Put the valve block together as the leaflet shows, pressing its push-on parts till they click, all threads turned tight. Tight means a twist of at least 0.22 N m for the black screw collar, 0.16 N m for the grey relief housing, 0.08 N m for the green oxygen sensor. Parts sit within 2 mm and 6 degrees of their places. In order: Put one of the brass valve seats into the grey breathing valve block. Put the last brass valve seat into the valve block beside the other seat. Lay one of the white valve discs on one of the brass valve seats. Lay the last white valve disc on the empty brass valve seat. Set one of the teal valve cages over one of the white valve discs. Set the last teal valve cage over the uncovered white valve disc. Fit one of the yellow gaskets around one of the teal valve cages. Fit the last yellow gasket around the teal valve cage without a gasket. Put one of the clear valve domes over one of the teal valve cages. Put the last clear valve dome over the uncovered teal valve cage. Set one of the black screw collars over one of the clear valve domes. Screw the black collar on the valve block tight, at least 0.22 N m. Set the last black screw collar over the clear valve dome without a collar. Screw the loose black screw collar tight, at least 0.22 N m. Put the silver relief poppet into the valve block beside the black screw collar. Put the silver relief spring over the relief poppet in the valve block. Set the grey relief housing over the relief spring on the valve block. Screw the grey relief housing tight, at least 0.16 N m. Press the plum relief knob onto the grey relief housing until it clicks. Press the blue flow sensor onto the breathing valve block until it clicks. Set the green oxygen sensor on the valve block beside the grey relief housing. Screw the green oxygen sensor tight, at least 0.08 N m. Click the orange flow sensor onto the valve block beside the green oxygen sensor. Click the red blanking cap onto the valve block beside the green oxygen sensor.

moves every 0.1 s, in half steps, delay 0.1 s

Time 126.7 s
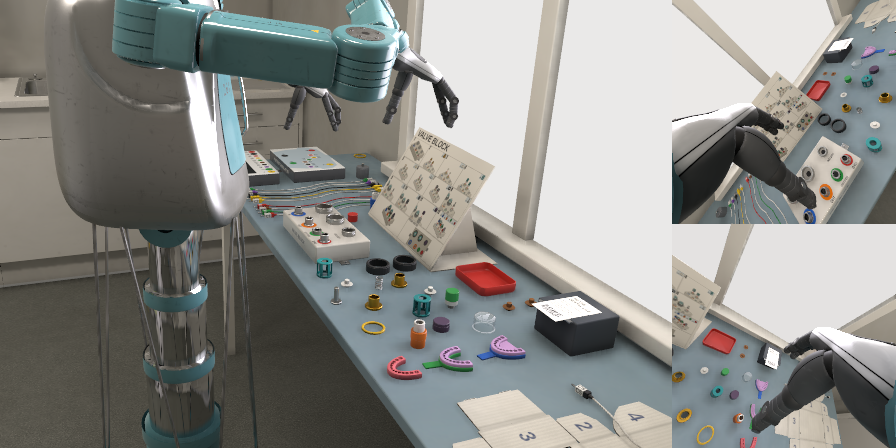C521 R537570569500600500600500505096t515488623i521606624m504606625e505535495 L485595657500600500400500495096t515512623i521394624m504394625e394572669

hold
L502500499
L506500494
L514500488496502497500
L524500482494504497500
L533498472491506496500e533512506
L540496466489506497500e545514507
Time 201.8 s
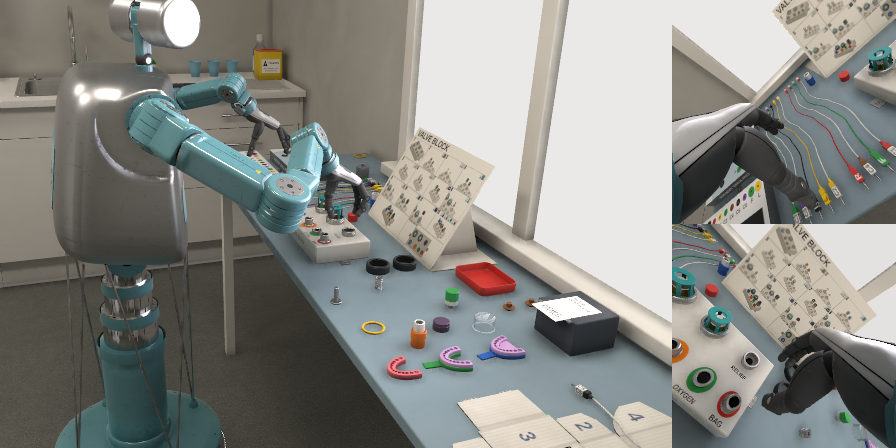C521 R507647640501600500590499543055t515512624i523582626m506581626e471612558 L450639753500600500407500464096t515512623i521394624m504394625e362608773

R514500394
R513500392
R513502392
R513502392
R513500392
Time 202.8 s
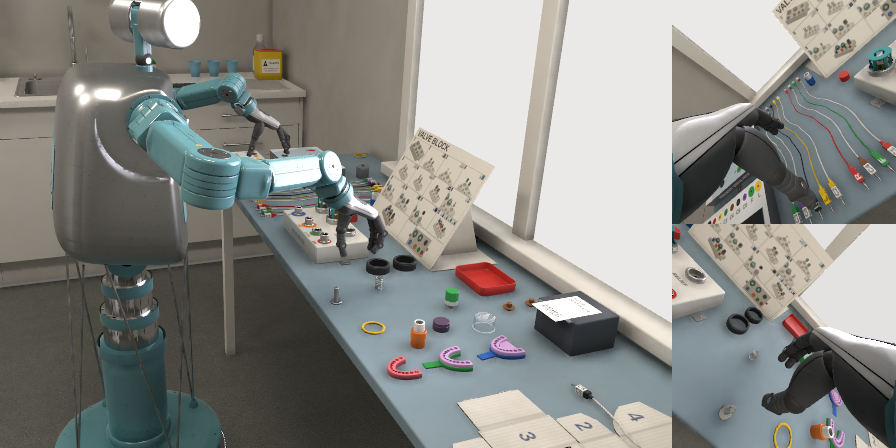C521 R514648585501600500590500543055t515512624i523582626m506581626e442586522 L450639753500600500407500464096t515512623i521394624m504394625e362608773

R506516442
R504522466
R501516486
R501506497
hold
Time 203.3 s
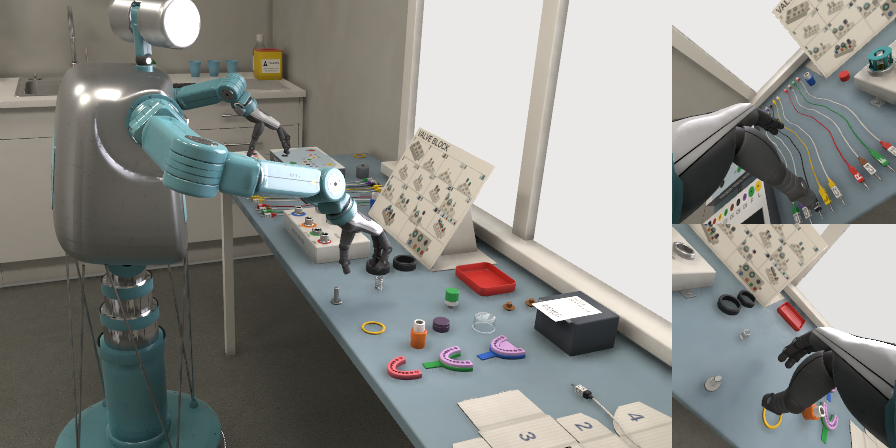C521 R515651576500600500590500543055t515512624i523582626m506581626e439582520 L450639753500600500407500464096t515512623i521394624m504394625e362608773

hold
R500500500
Ri500501500m500499499
Rt500494501i499507501m499489495
Rt500486501i496516500m499471479
Rt500479500i494520499m500465461
Rt500481498i493517497m501475457
Rm501490474
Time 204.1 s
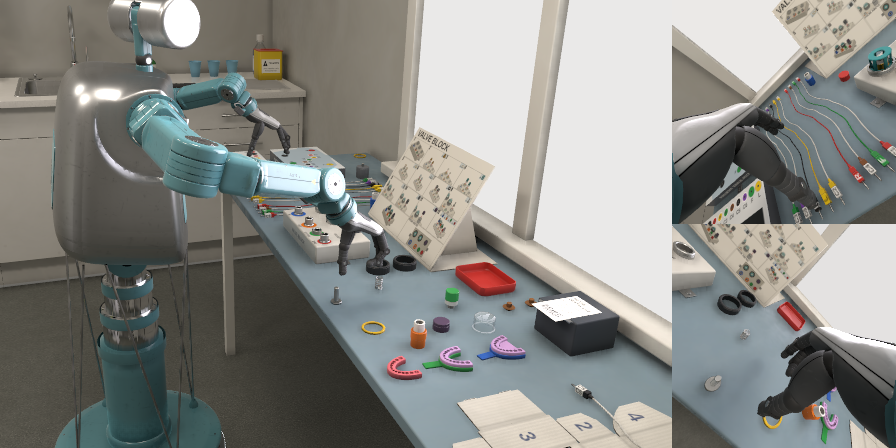C521 R515651576500600500590500543064t515495625i519601626m505548596e439582520 L450639753500600500407500464096t515512623i521394624m504394625e362608773

Rm501497490
Rm500500495
hold
R505506488t500505501i500494501
R512516468t500511501i500488501
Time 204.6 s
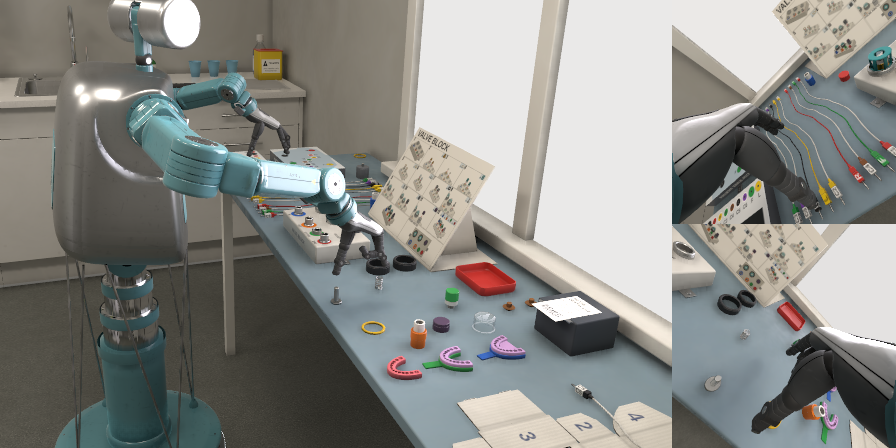C521 R515651576500600500590500543072t515488623i515604624m506544575e439582520 L450639753500600500407500464096t515512623i521394624m504394625e362608773

R519526448t500512501i500487501
R526532435t500512499i500492499
R524532436t500511494i500492490
R519526448t500512487i500491486
R511516466t501508495i500497499m500500499
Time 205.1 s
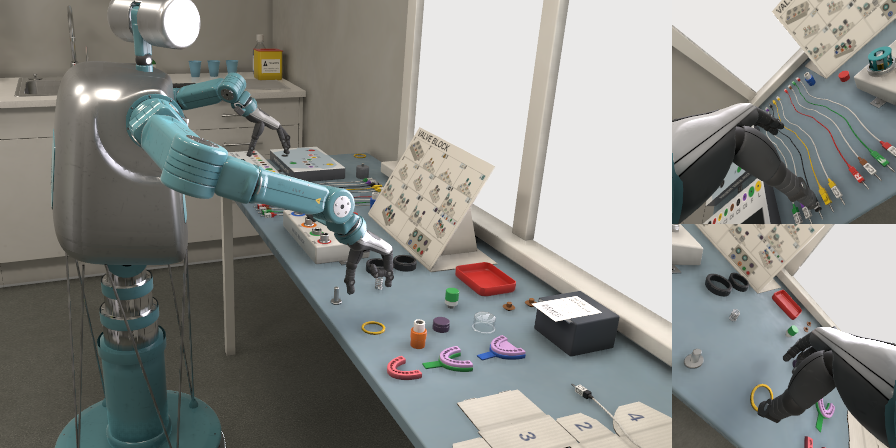C521 R520658562500600500590500543043t515507621i515585621m506544575e439583520 L450639753500600500407500464096t515512623i521394624m504394625e362608773

R506508485t500499500i500502500
R503502496t500501497i500499496
Rt499503494i500498497
Rm500500498
Rt500500499i500501500m500500501
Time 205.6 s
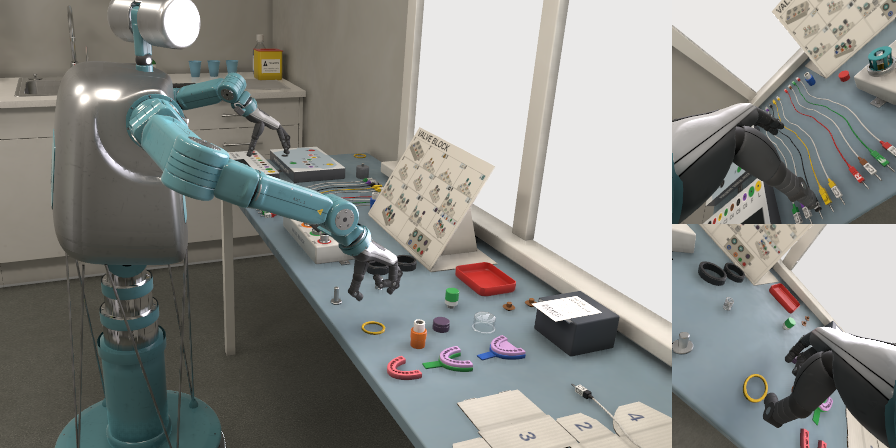C521 R521660559500600500590500543035t515513613i515582616m506544574e439583520 L450639753500600500407500464096t515512623i521394624m504394625e362608773

Rt500499502i500498498m500500499
Rt500499499i500500497m500500501
Rt500501499i500500501
Ri500500501m500500499
Rt500500501i500499499m500500501
R500504500t500500501i500498498m500500499
R501522502499500503500m500500498
R501544502
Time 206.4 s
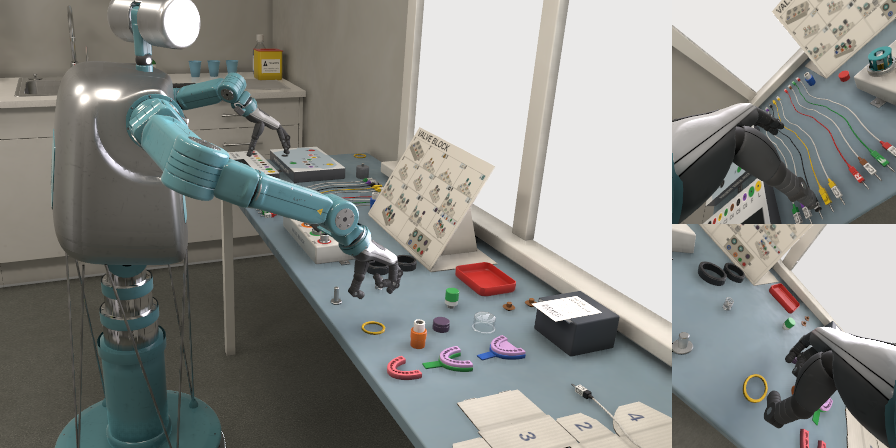C521 R521660559500600500590500543034t515513612i515581614m506544573e440584521 L450639753500600500407500464096t515512623i521394624m504394625e362608773

R501558502t500500499m500500498
R503562501t500499498i500501498m500500503
R500558500m500500503
R500550500
R500536500
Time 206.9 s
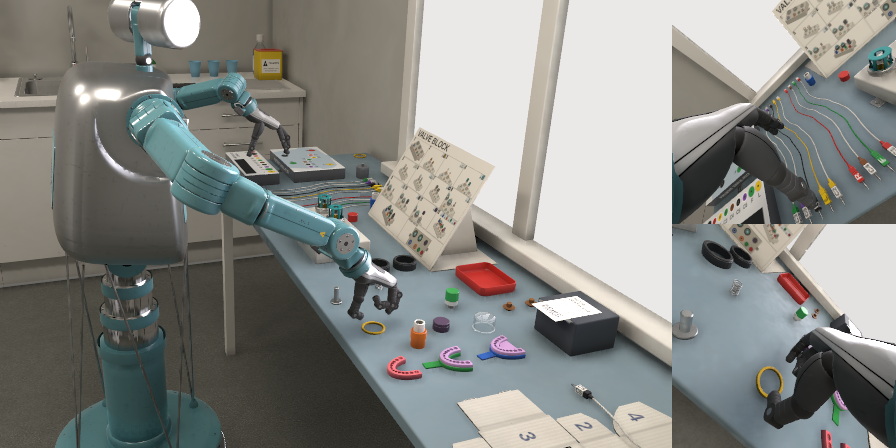C521 R521675559499600500590501543035t515513611i515581612m506544574e444591523 L450639753500600500407500464096t515512623i521394624m504394625e362608773

R500524500
R500516500
R499512498
R500508500
hold
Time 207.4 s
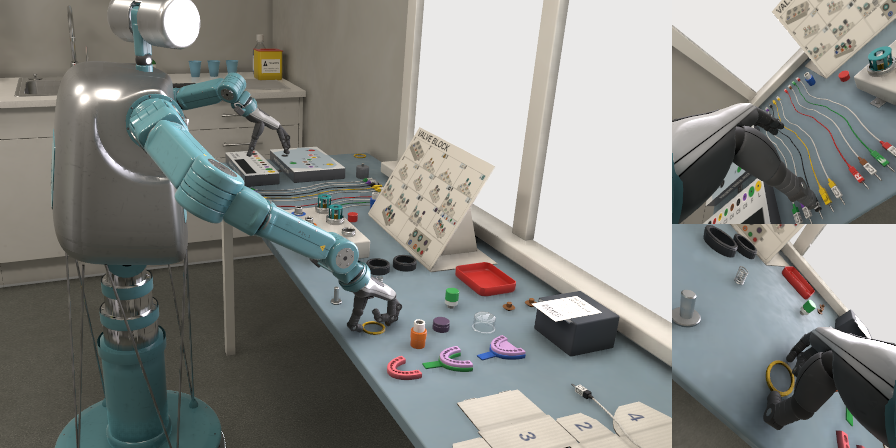C521 R521679559500600500590500543035t515513610i515581611m506544574e444594524 L450638753500600500407500464096t515512623i521394624m504394625e362608773

R499506498
Rt500500501i500501501
hold
Rt501505496i501495496
R499510498
R500510500
R498506501t500504499i500496500
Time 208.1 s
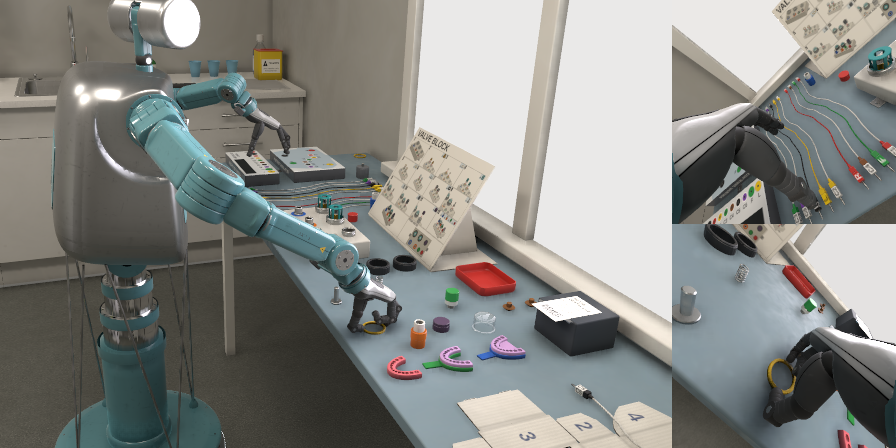C521 R521681559499600500590501543029t516517607i516577607m506544574e445594524 L450639753500600500407500464096t515512623i521394624m504394625e362608773

R498506501t500501500i500498500
Rt500504499i500496499m500500497
hold
Rm500500497
Rm500500497
hold
Rm500500497
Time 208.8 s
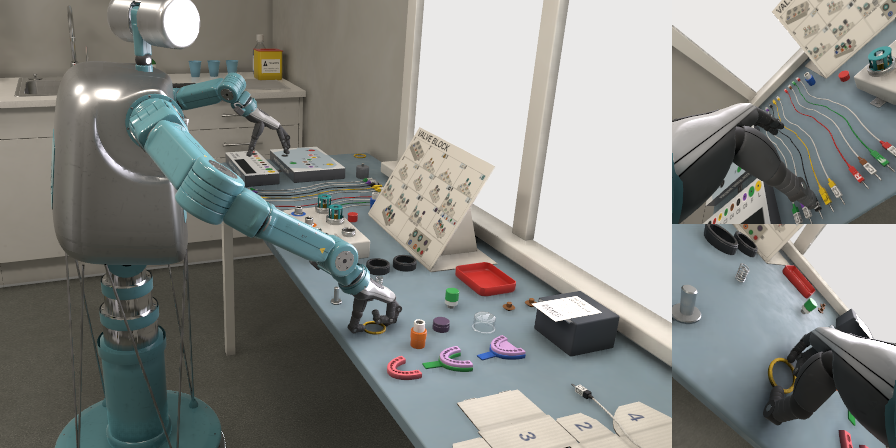C521 R521681559500600500590500543027t516518606i516577607m506544569e445594524 L450639753500600500407500464096t515512623i521394624m504394625e362608773

hold
Rm500500497
hold
Rm500500497
R500504500
R500496500
R500488500
R500480500
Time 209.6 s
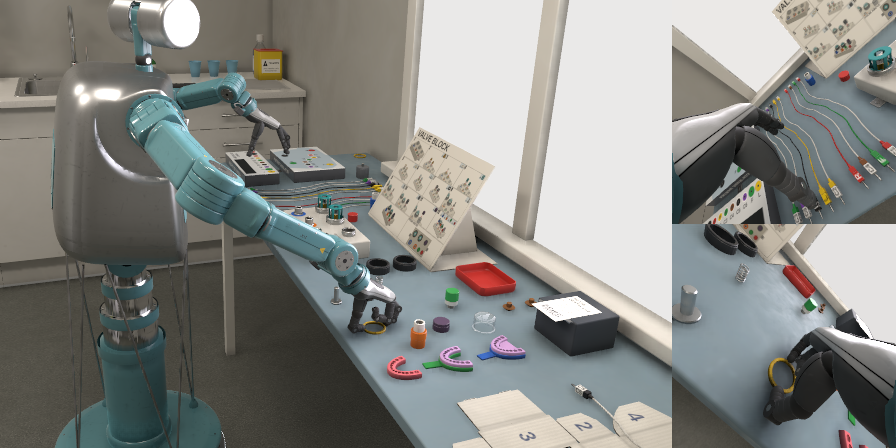C521 R521680559499600500590501543027t516518607i516577607m506544565e444594524 L450639753500600500407500464096t515512623i521394624m504394625e362608773

R500474500
R500458500
R499438503
R499418514
R494410531
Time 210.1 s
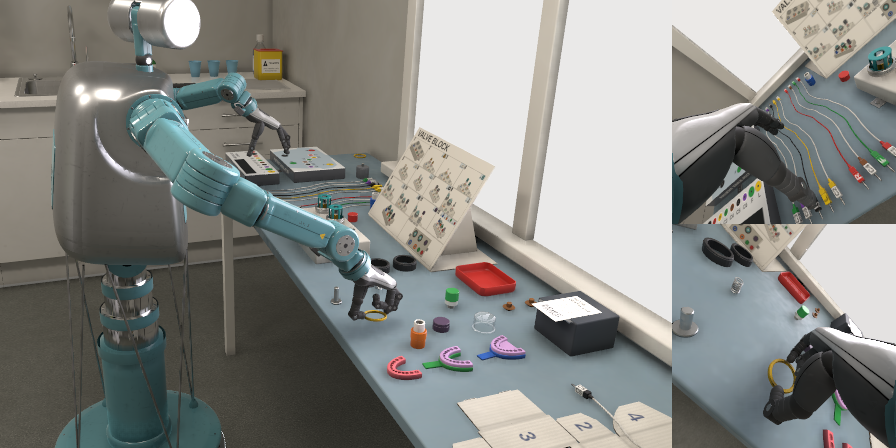C521 R521669559499600499590501543027t516518607i516577607m506544565e442587521 L450638753500600500407500464096t515512623i521394624m504394625e362608773

R489424561
R483448588
R481472605
R479488610
R479496613e540546526
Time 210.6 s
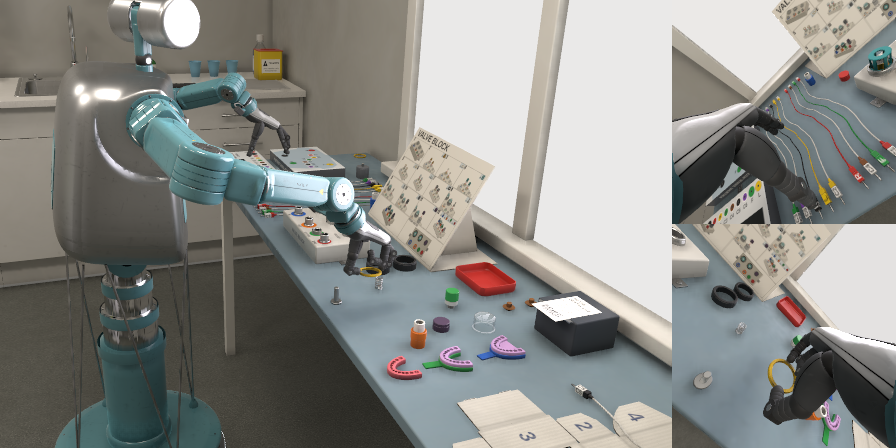C521 R517654579499600499590501543027t516518607i516577607m506544565e444589523 L450639753500600500407500464096t515512623i521394624m504394625e362608773

R479498613e546546534
R479496613
R479496613
R479498613
R479498613
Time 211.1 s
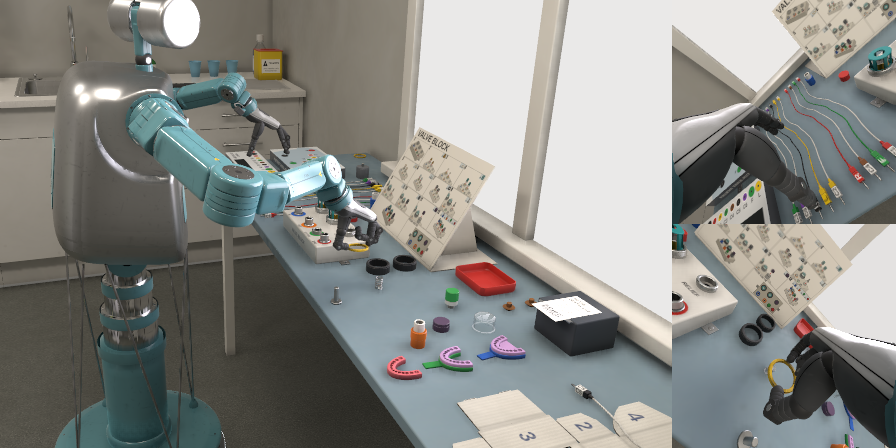C521 R512654609499600499590501543027t516518607i516577607m506544565e458603535 L450639753500600500407500464096t515512623i521394624m504394625e362608773

R478496611
R478496611e552542588
R478496611e548536594
R479496613e542532600
R479498613e536528606
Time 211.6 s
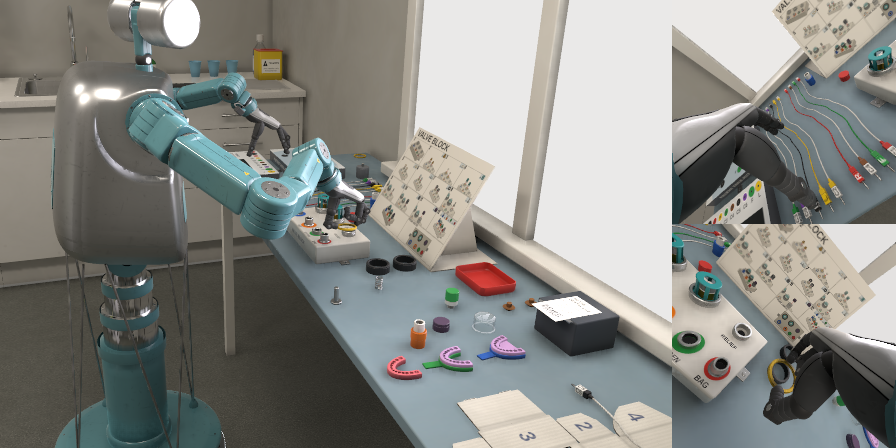C521 R506653638499600499590501543027t516518606i516577607m506544565e471614559 L450639753500600500407500464096t515512623i521394624m504394625e362608773

R478498611e530522607
R478496611e522518609
R479494613502500499500e514510611
R477496614e508504612
R478496611
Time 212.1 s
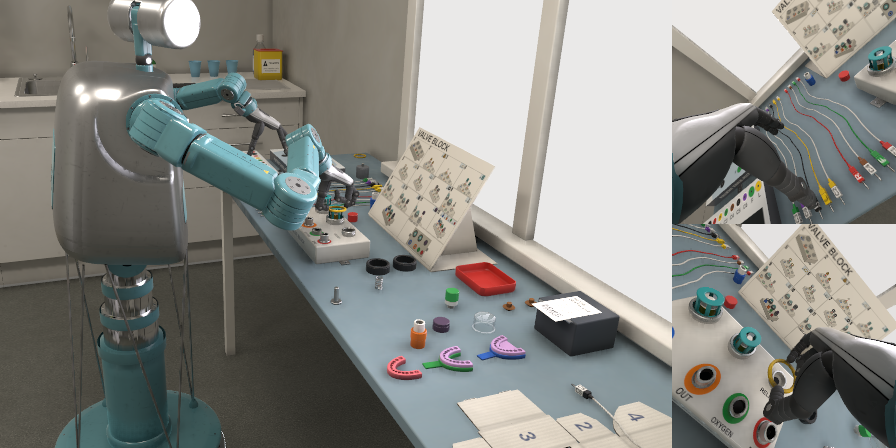C521 R501652667499600500590501543027t516518606i516577607m506544565e476617588 L450638753500600500407500464096t515512623i521394624m504394625e362608773

R478498611
R479498610
R480500603
R482504590
R488514564t499503499i501495499m500501500e482490558
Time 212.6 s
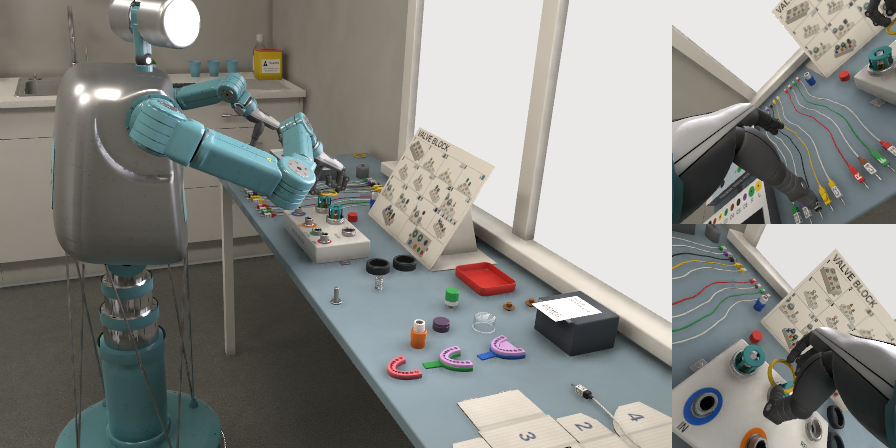C521 R495651696499600500590501543027t516518606i516577607m506544565e472616615 L450639753500600500407500464096t515512623i521394624m504394625e362608773

R493520536
R497514515
hold
hold
hold
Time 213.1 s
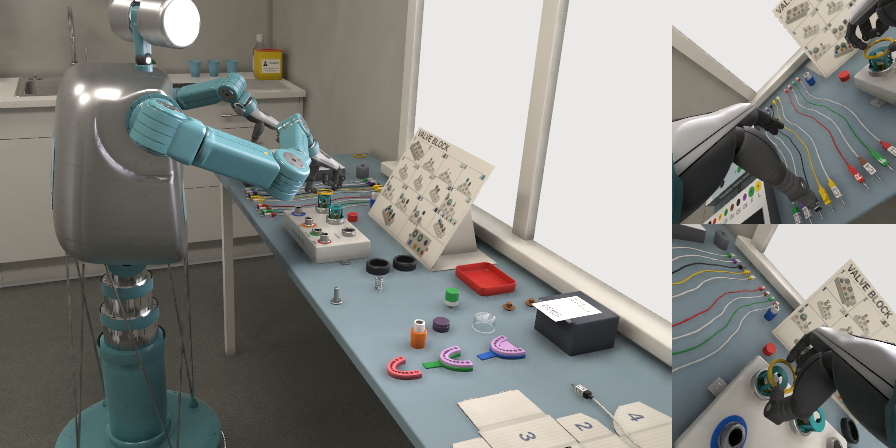C521 R494654703499600500590501543028t516519606i516577607m506545565e470616619 L450639753500600500407500464096t515512623i521394624m504394625e362608773

hold
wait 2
R499504498507500501500
R498508497514500501500
R500516496
R499522498504500500500
